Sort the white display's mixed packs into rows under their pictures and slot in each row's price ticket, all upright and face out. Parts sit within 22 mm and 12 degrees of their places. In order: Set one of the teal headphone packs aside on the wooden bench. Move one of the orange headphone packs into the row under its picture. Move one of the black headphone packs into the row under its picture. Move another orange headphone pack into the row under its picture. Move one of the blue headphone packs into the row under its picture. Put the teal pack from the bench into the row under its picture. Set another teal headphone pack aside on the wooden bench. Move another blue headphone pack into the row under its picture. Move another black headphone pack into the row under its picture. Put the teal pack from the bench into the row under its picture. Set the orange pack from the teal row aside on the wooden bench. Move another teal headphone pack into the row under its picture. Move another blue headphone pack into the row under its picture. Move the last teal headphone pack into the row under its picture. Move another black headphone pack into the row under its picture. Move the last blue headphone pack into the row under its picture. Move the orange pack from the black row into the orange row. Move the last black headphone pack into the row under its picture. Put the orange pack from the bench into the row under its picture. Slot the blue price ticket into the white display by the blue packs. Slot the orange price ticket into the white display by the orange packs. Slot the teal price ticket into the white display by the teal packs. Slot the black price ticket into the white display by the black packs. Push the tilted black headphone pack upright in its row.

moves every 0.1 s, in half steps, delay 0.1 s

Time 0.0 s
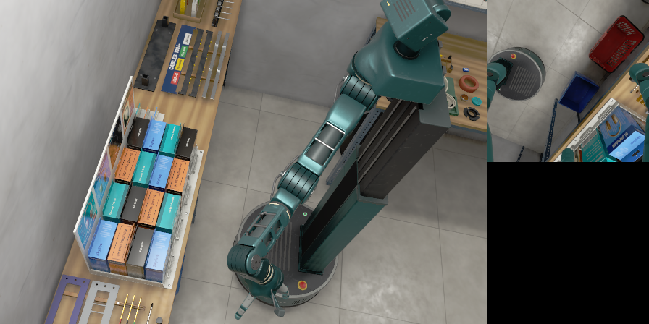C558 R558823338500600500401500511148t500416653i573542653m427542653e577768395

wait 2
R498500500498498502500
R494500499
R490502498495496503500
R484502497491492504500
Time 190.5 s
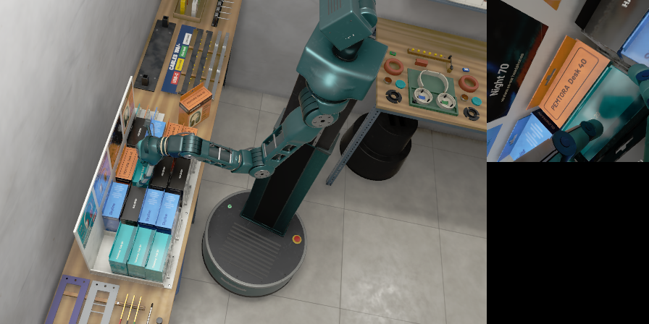C558 R461853453447585507584553488115t500535635i571541653m431540653e566839452

R501500512m498501499
Ri501501499
R500500500i502501499m498501499
R500500496i503502499m498501499
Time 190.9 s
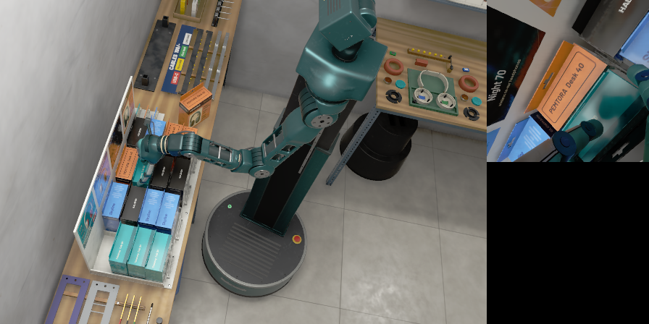C558 R461853454447585507584553488115t500535635i570541653m429541653e567839453

R499506494i504502499m499500499
R500514496i504502499m501500500
R500520498
R500518500i502501499m500500501
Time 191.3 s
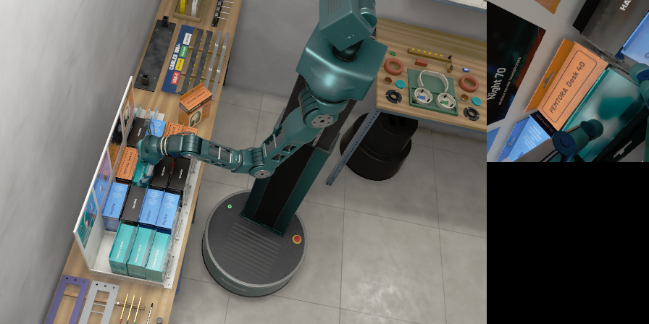C558 R461853454447585507584553488117t500535635i572542652m428541652e567839453

R500510502i501500499
Ri499500499
hold
Ri499500500
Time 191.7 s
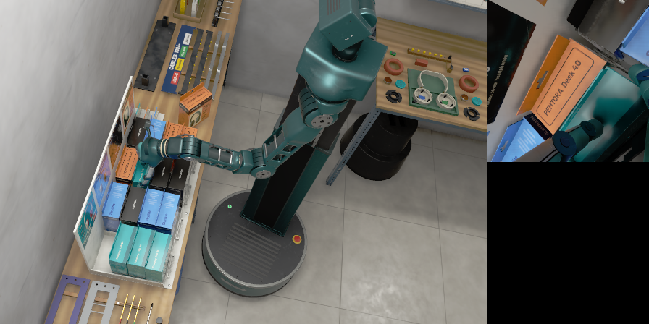C558 R461857454448585507584553488117t500535635i571541652m428541653e568840453

Ri498499500m498501498
Ri498499500m497502497
Ri497499500
Ri497498500m501500499
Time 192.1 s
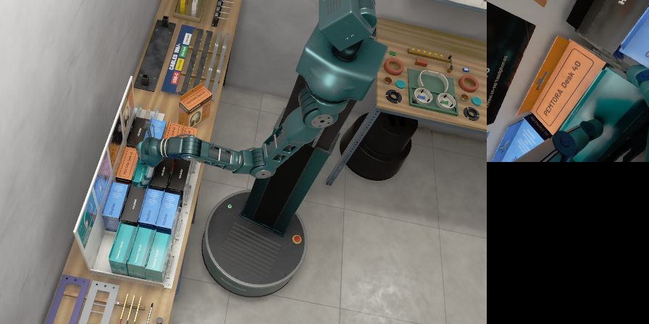C558 R461857454447585507584553488116t500535635i569540652m427542651e568840453

R500500498m504498501
Ri497498501m506497502
Ri496498501m508496503
Ri495497502m509495503
Ri494496502m509495503
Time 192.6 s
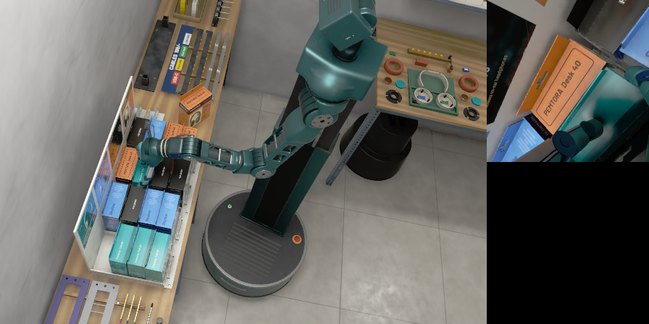C558 R461857454447585507584553488113t500535635i568539652m429541651e568840453

Ri492496503m509495503
Rm509495503
Ri491495502
hold
R500498500
R500484500
R500466500
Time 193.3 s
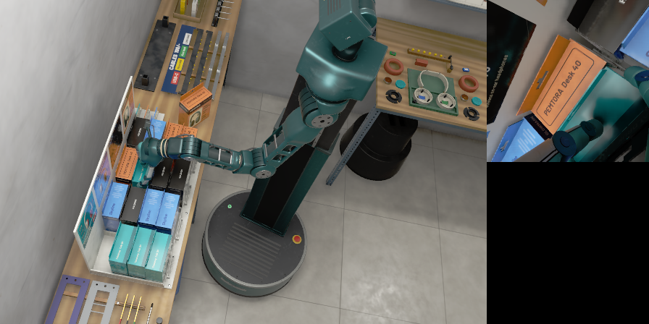C558 R461857454447585507584553488111t500535635i567539652m431540652e568840453

R500442502498500500500
R502424506496500500500
R504410520488500501500
R505408536478500502500
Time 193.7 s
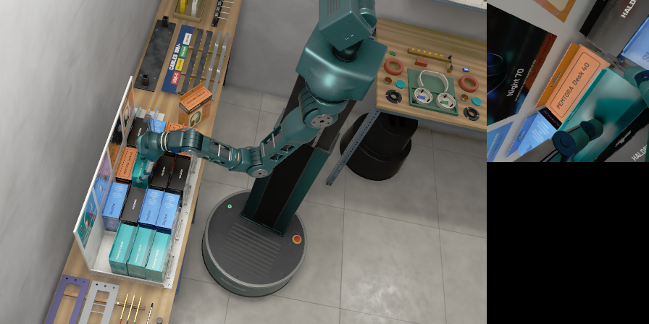C558 R461846454447585506584553488111t500535635i567539652m431540652e564838453

R505408540474500502500
R505410536478500502500
R504410524486500501500
R503412512492500501500
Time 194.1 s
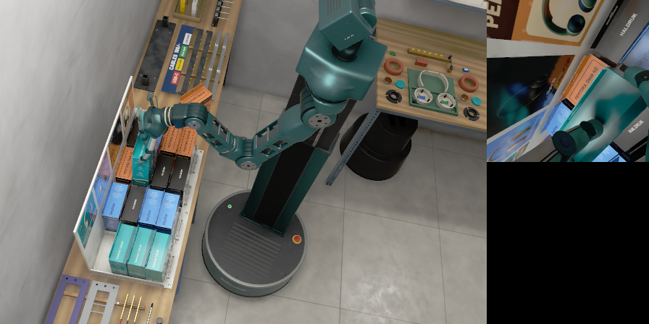C558 R462827461446584493583552479111t500535635i567539652m431540652e555834458

R500416502
R500420500
R500434500
R500454500
